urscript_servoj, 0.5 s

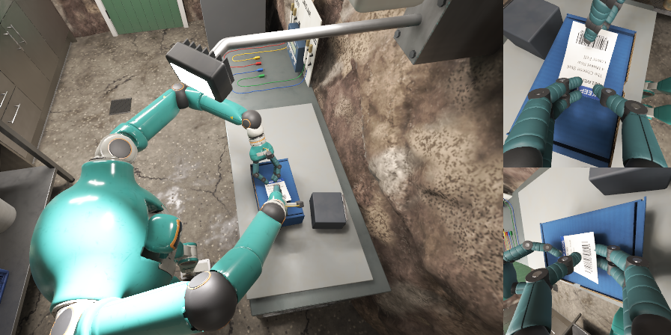R joints 124 30 -123 88 -37 16 -41, 522 96 134, 26 54 -80, 4 -84 -55, 19, tips 0 -17 145, 12 18 147, -12 20 147. L joints 59 70 -48 99 -73 59 -130, 501 188 119, 20 -62 -76, -96 -29 -1, 15, tips 0 17 146, 12 -15 147, -12 -15 147. Torso joints 488. Base. Camera 396 -277 1005, 4 51 -86, 99 -14 -3
servoj([2.1592, 0.5171, -2.1524, 1.5360, -0.6398, 0.2834, -0.7195]) # right
rq_move(217) # right
set_thumb([0.000, -0.017, 0.145]) # right
set_index([0.012, 0.018, 0.147]) # right
set_middle([-0.012, 0.020, 0.147]) # right
servoj([1.0258, 1.2177, -0.8458, 1.7293, -1.2708, 1.0278, -2.2659]) # left
rq_move(225) # left
set_thumb([0.000, 0.017, 0.146]) # left
set_index([0.012, -0.015, 0.147]) # left
set_middle([-0.012, -0.015, 0.147]) # left
set_torso([0.488])
set_base([0.000, 0.000, 0.0000])

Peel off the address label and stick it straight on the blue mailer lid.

servoj([2.1968, 0.7488, -2.1237, 1.6738, -0.6593, 0.3549, -0.7846]) # right
rq_move(126) # right
set_thumb([0.000, -0.039, 0.145]) # right
set_index([0.012, 0.048, 0.145]) # right
set_middle([-0.012, 0.038, 0.146]) # right
servoj([1.0391, 1.1969, -0.8587, 1.7349, -1.2945, 1.0234, -2.2337]) # left
rq_move(221) # left
set_middle([-0.012, -0.019, 0.148]) # left
set_base([0.000, 0.000, 0.0001])
